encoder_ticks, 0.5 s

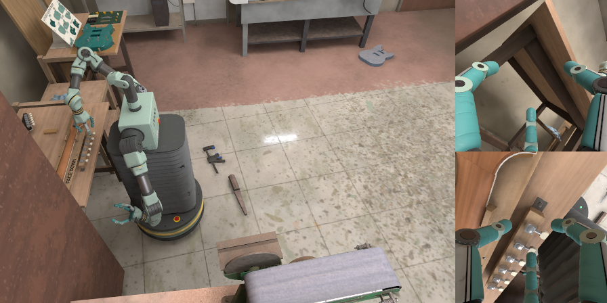R joints 132 23 -125 122 -81 70 60, 382 -97 920, 0 0 -100, -100 0 0, 66, tips 0 -40 147, 36 21 147, -36 21 147. L joints -15 34 -59 63 -72 -139 26, 225 321 629, 82 -1 57, -56 -6 82, 104, tips 0 60 146, 52 -30 147, -52 -30 147. Torso joints 243. Base. Camera -398 1419 2339, -4 -66 -75, -100 9 -3
3546,2310,630,3442,1122,2844,2734,66,0,-40,147,36,21,147,-36,21,147,1882,2440,1372,2761,1225,471,2345,104,0,60,146,52,-30,147,-52,-30,147,243,0,0,2048

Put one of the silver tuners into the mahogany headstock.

3524,2305,618,3453,1096,2819,2764,4,0,-9,139,1,0,134,-1,1,134,1882,2440,1372,2761,1225,471,2345,104,0,60,146,52,-30,147,-52,-30,147,243,0,0,2048
